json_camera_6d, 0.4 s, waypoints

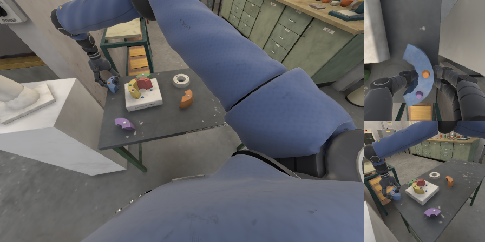R -477 -254 815, 0 56 83, -99 13 -9, 34, tips 0 -28 176, 15 29 178, -15 28 178. Base. Camera 577, 0 -55 -83
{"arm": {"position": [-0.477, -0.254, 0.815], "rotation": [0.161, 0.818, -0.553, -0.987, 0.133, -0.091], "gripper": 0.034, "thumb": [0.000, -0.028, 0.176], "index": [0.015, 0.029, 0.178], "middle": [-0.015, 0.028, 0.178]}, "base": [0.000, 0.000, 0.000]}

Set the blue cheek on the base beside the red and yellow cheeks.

{"arm": {"position": [-0.477, -0.256, 0.810], "rotation": [0.161, 0.818, -0.552, -0.987, 0.133, -0.092], "gripper": 0.010, "thumb": [0.000, -0.001, 0.165], "index": [0.015, 0.006, 0.170], "middle": [-0.015, 0.005, 0.170]}, "base": [0.000, 0.000, 0.000]}
